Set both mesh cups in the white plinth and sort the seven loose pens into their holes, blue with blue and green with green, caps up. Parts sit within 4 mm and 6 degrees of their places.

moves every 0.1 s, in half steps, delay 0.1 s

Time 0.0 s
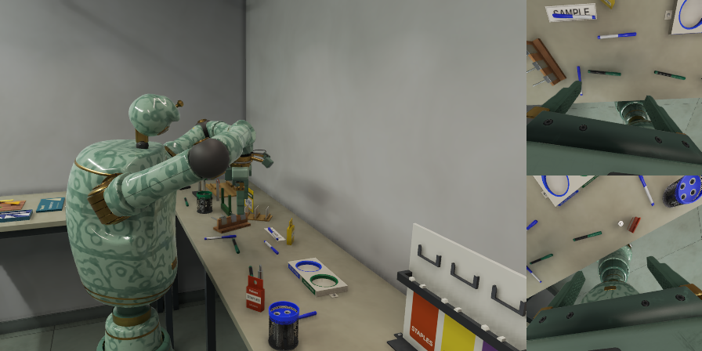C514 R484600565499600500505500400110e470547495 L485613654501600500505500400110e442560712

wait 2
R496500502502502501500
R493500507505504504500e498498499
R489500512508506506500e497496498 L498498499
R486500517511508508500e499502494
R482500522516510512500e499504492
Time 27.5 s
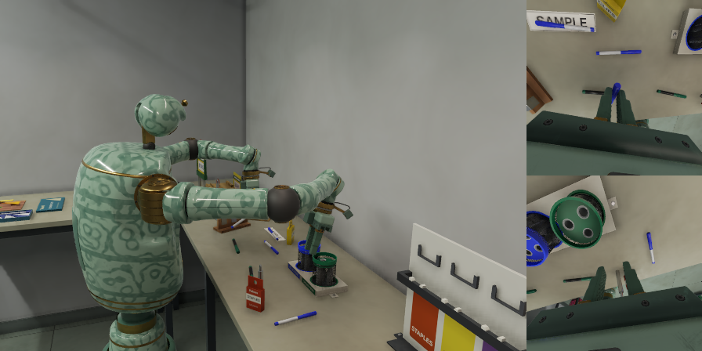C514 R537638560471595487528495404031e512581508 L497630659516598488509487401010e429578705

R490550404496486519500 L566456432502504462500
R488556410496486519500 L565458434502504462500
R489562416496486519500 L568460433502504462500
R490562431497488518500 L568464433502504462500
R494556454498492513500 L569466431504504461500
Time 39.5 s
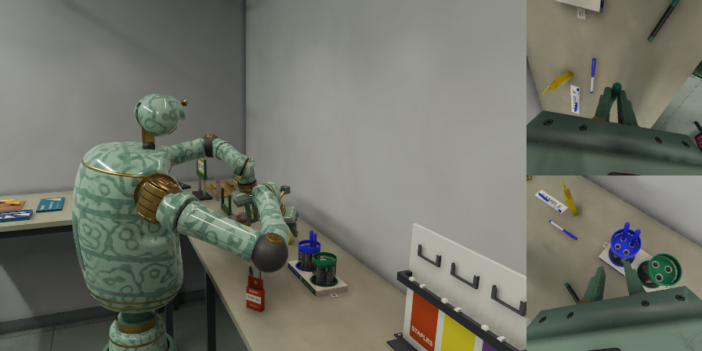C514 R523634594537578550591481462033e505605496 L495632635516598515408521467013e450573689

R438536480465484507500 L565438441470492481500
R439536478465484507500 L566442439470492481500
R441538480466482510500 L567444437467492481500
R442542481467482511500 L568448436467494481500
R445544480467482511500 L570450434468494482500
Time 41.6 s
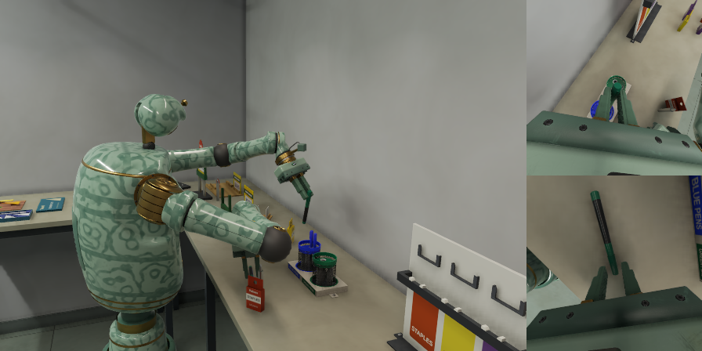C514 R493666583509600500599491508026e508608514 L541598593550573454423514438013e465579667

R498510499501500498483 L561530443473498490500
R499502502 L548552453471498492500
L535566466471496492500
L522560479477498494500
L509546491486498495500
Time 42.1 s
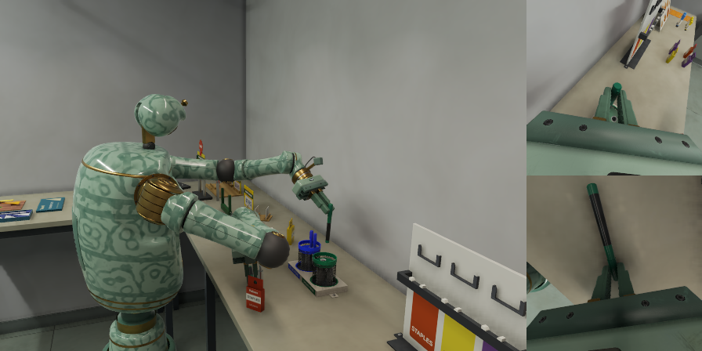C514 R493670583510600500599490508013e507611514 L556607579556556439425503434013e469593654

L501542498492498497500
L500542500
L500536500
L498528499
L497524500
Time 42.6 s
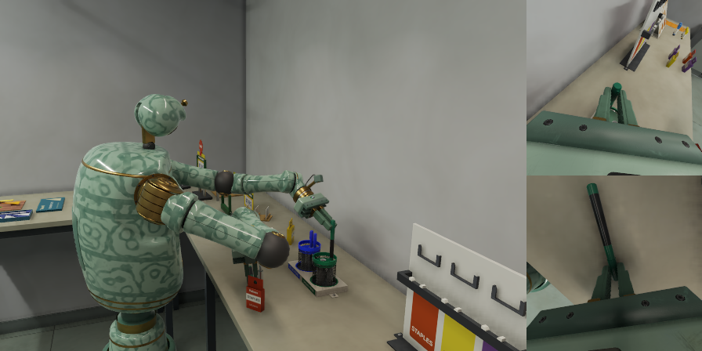C514 R493670583510600501599490508013e507611513 L558619578558550435425500434013e466604653

L497526500
L499546502
L500566500
L498566499
L498554499
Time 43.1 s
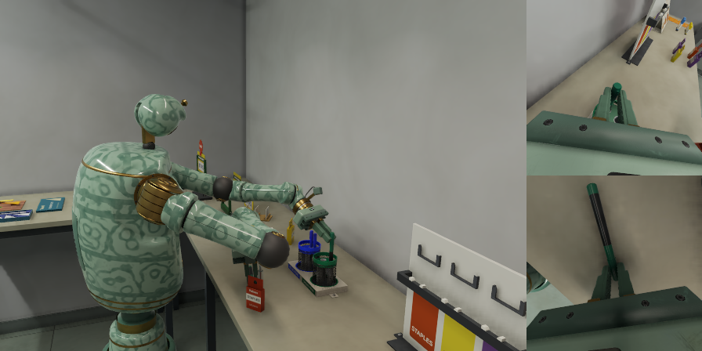C514 R493670583510600500599490508013e507611514 L558630578557550435425500434013e465609652

L498536499
L500520500
hold
hold
L497500500
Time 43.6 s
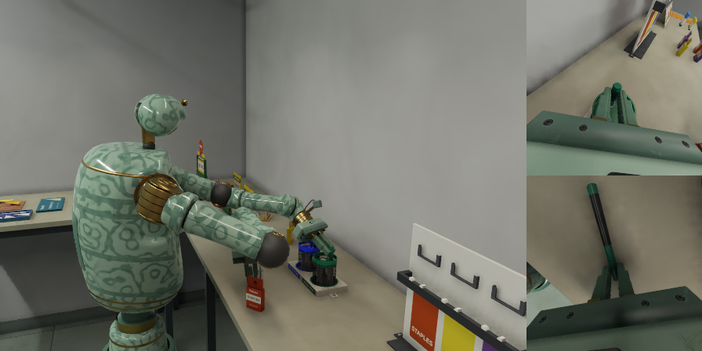C514 R493670583510600501599490508013e507611514 L558639578558550435425500433013e463614650

hold
L499500502500500500510
L500500500500502500508
hold
hold
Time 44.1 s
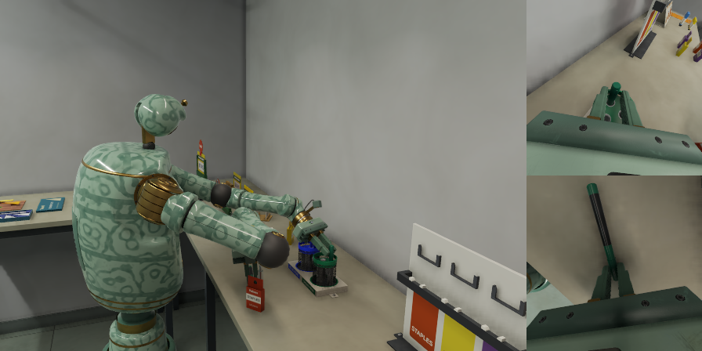C514 R493670583510600501599490508013e507611514 L558639578557550435425500434023e463614650

hold
R500486500498498499500 L494470505
R502462501500496497500 L487428515500498500500
R506448502498490489500 L481414533504500501500e505454555
R512446501494482481500 L477426552509504504500
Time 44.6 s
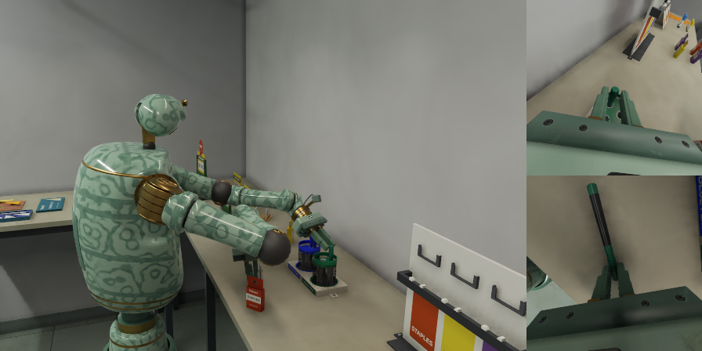C514 R494667583511599501599489509013e508608514 L556632579558550435425500434021e464611653

R517448500493476475500 L473448572514506508500
R517450500491476474500e510464520 L471466588517508507510
R516450502491476474500 L468482595517510507500
R520448502489476475500 L465492600517510507500
R520450502487478473500 L465502600514508508500
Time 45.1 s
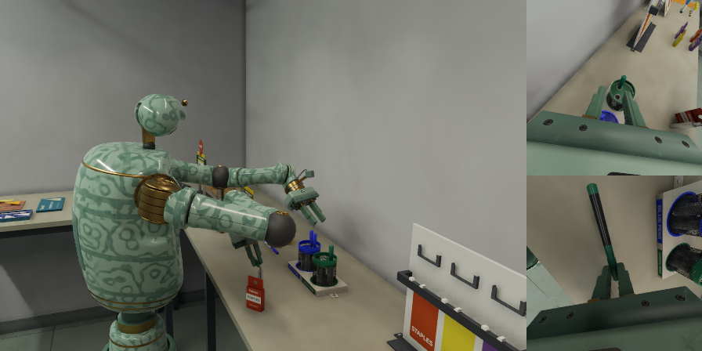C514 R498652583532595499590470531013e512597519 L549620600551561440422505438031e461601671

R520450502487478473500 L466508601514508508500
R523450502486478475500 L466514601516510509500
R525450503485478477500 L466518599516510509500
R525450503483478476500 L466522599516510509500
R528450503481480474500e499458519 L466524599516510509500
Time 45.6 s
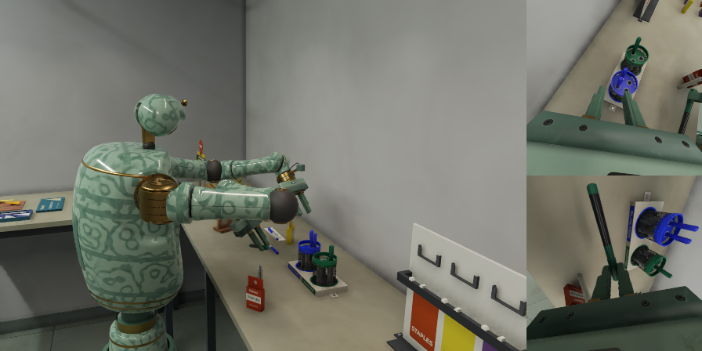C514 R505637584556583498570454556013e513581526 L538623630541574447416508446031e450598687

R530452502481482474500 L466526599516510509500
R533454502481482474500 L466528599516510509500
R535456503481482474500e495448511 L467528597514510508500
R538458502479484475500 L468530595514510508500
R540460502479484475500e494462505 L467532594516510509500
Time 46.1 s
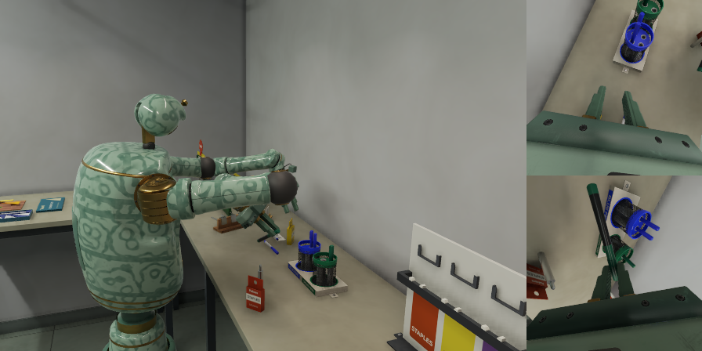C514 R514626585573568496548452573013e513571529 L530629654532583454412508454031e443597694

R543464502479484475500e493468503 L465536596516508509500
R546468498476486475500e493472507 L467538594514510508500
R547472499476488475500e494474505 L468540595513510509500e490498510
R543480502479490478500 L471540592515510511500
R534484500483492483500 L469540591516510509500
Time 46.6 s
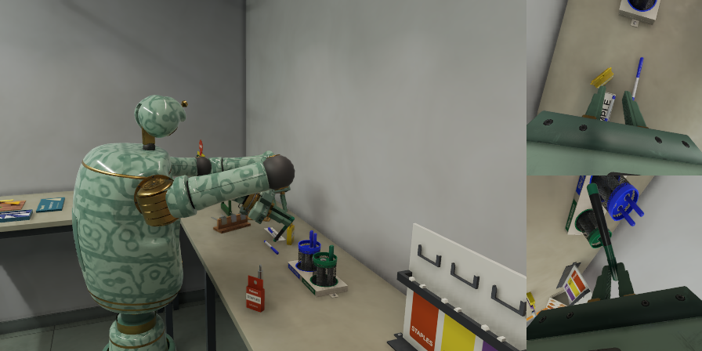C514 R526617586588548495527461588013e511563531 L521640680521590462407506464031e438597698

R518494498490496490500 L468550585513510509500
R508496499496498495500 L470554587513510509500
L475554573513508509500
L482548549511506508500
L489532526508504503500
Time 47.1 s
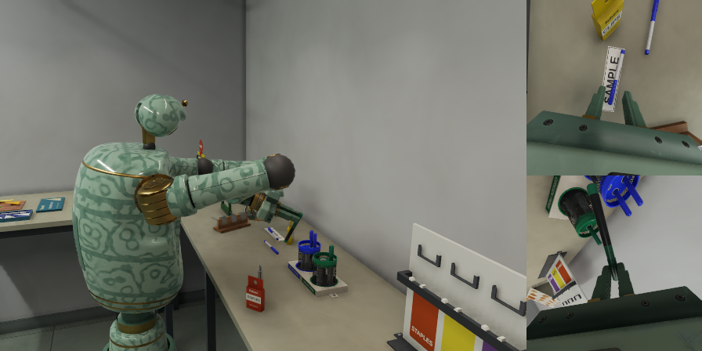C514 R531615586592539495519467592013e511563530 L513655705509596473404501473031e441599695

L497512508504502501500
hold
L501498498
L500500500500500500500
R506498499495498496500 L500514500
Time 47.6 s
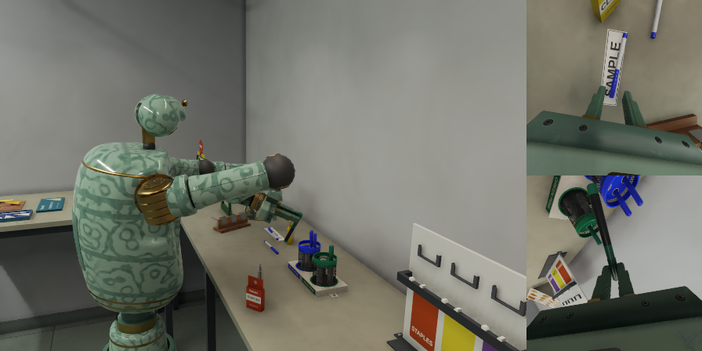C514 R531615586592539495520466592013e511563530 L512658708507597475403501475031e441599695

R520498500490496490500 L498534499
R534496497484496484500 L498546499
R544492497478494479500 L501546498
R547490497476494478500 L500534500
R548490495475494477500 L500514500500500500477
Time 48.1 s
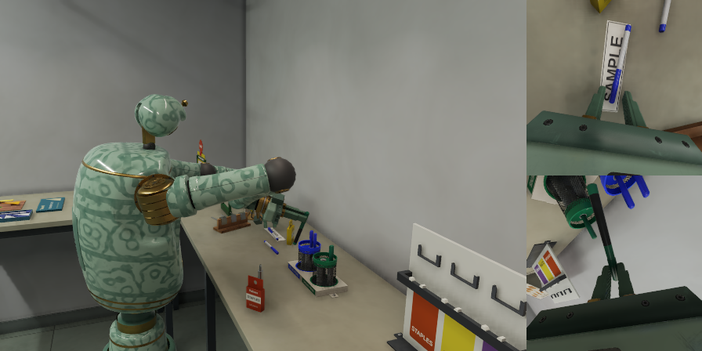C514 R538614586596528494513476596013e512566530 L512667708507597475403501475031e443603692

R548492495475496477500
R547496497475498477500 L500500500
R538502498478498479500
R524506498485498487500
R511518498490498493500
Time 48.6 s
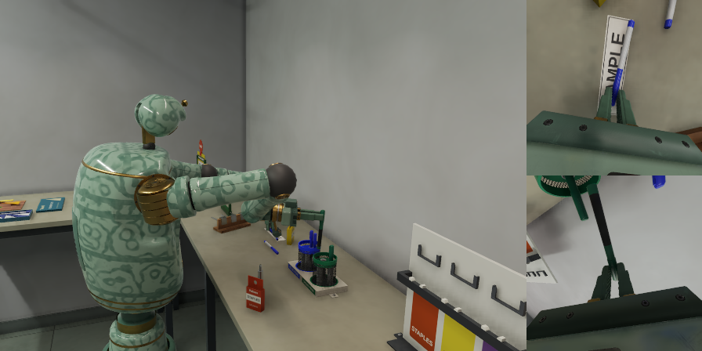C514 R551613585600506493507497600013e512570531 L513669708507596475403500475010e445604690

R503532500
R500536500
R498530499
R498524499
R498518499
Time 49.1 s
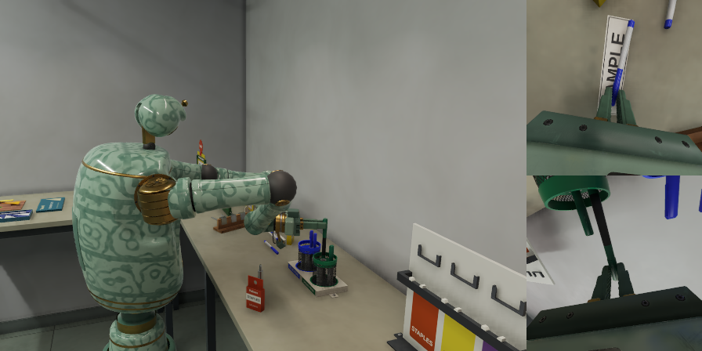C514 R553621585600502494506501600013e513575533 L513669708507596475403500475010e445604690

R498512499
hold
R500500500
hold
hold
R498534499
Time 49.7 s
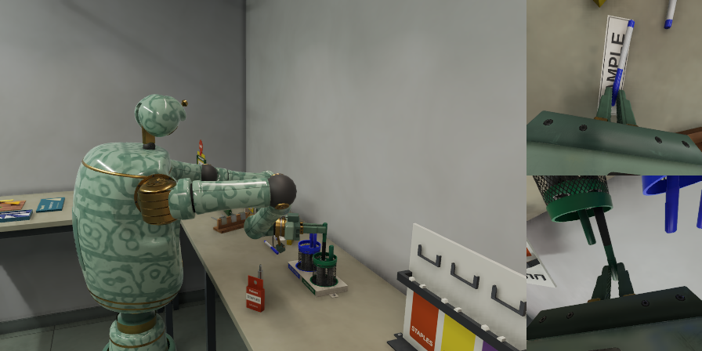C514 R553624585600503494506501600013e513577533 L513669708507596475403500475010e445604690

R498568499e499560509
R498572499501500498500e498570503
R498556499e495560496
R497536500e496542495
R498518499e497524493
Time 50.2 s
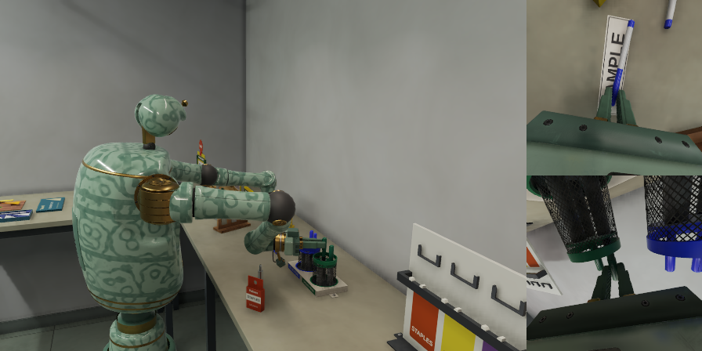C514 R553639585600502494506500600013e512593534 L513669708507596475403500475010e445604690

R498508499
hold
hold
R500500500499500502510
R500500500499500502508
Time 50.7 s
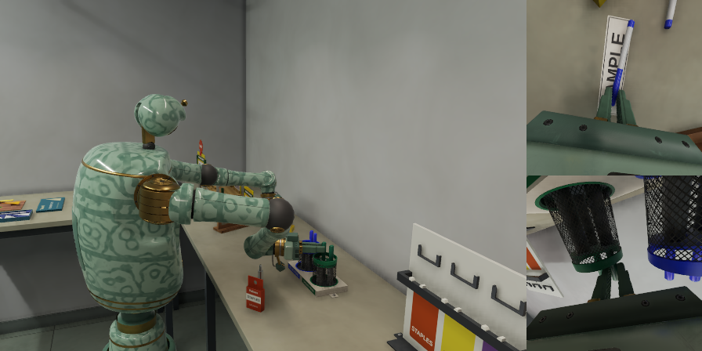C514 R553640585600502494506500600013e512594533 L513669708507596475403501475010e445604690

hold
hold
R493476500 L498486499501500498500
R480438500 L501462496501502496500
R479418488501500506500 L502444487503508490500
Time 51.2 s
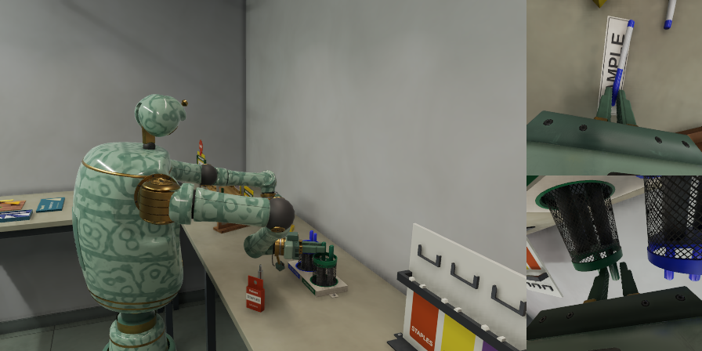C514 R552639585600502494506501600021e512593533 L513668707507597475403501475010e444604691

R492422467503500520500e510428445 L504440471507518480500e444484546
R504436444503502530500e504408429 L503442455509524474500
R508448427503502534500e494414409 L501446447510524473500
R508458414501500536500 L499450443510524473500
R508470407502500538500 L497452439511524474500
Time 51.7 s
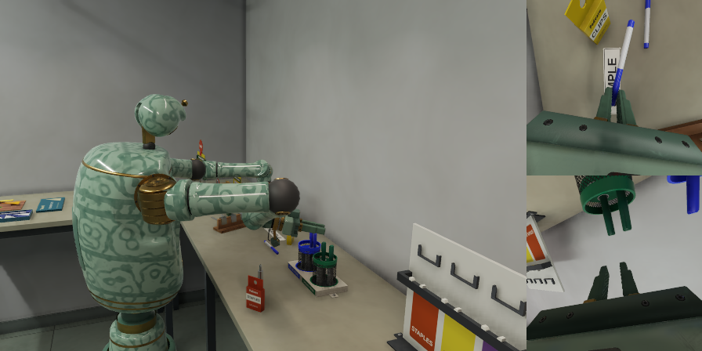C514 R551619571596526494506500600021e512571508 L513652697524595481403523494010e427600703

R507482404502502538500 L498454437513524475500
R507496404501502536500 L500458436513524475500
R505512417502500531500 L500460436516522474500
R501530444503500527500 L500460436518522476500
R499532470502500518500 L500460436518522476500
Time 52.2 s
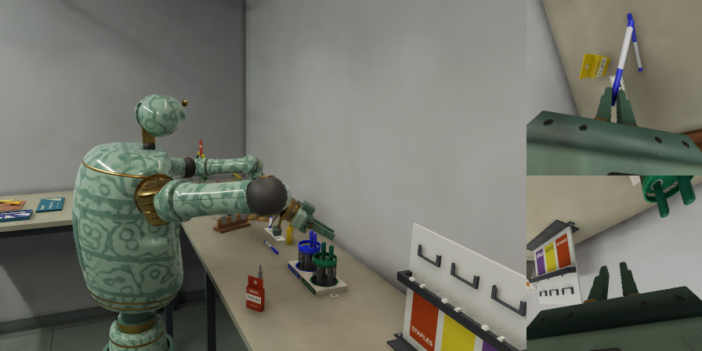C514 R553617549584554494506500600021e502567483 L513641681541590487411543517010e421599706

R501516488 L501464437518522476500
L500466436519522477500
L499464433522520476500
L500464431524520478500
L502466432524518480500
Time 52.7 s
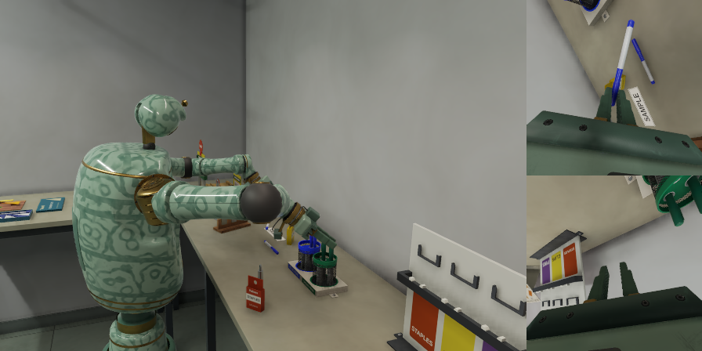C514 R553621545580560495506500600021e500569479 L513631664558581493429555543010e421600706

L505468432525518479500
L505468432525518479500
L504472439523516482500
L503478451519510484500
L502486470513506489500
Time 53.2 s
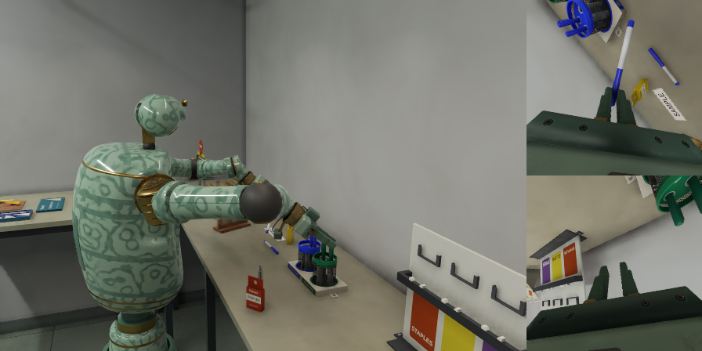C514 R553621545580560495507500600021e500569479 L514622645572569500448554566010e431600701

L501494486
hold
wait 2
R498500499
hold
R498502499
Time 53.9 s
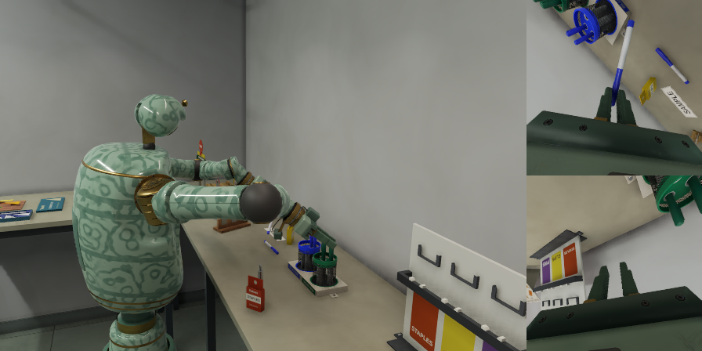C514 R553621545580560495506500600021e500569479 L514621641575566502452552571010e434601699

hold
hold
hold
L509494487508504496500
L520490472515508489500
L528484461521510485500
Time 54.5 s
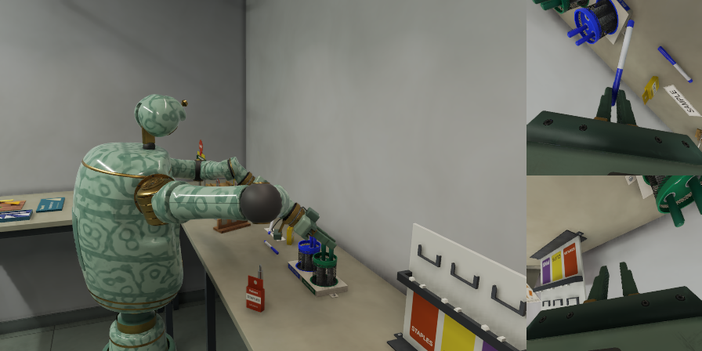C514 R553622545580560495507500600021e500569479 L516620640577564503455551574010e436601698

L534480453526510484500
L535476451529510484500
L536476450530512482500
L536478450530510482500
L535476451530508482500
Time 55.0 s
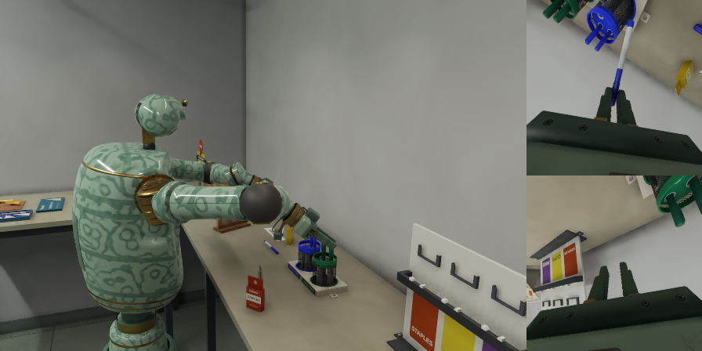C514 R553622545580560495507500600021e500569479 L526614627586550510470535589010e448601688

L535478451530508482500
L536482450531508485500
L535488449531506485500
L532496452531504485500
L523504465525504489500
